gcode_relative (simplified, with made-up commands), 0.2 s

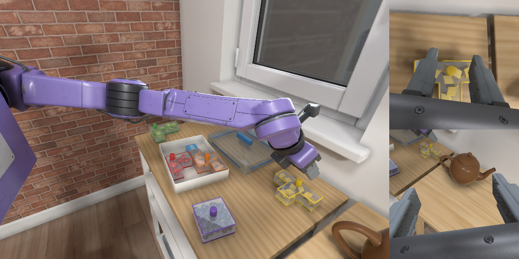R 443 -438 318, 70 61 -37, 72 -60 35, 94. L 743 -25 94, 64 2 -77, 4 -100 0, 42. Base. Camera 365 -286 425, 27 82 -51, 95 -32 -1

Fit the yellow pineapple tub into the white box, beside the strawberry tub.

T2 G91 G1 X0.0 Y-0.2 Z-4.5
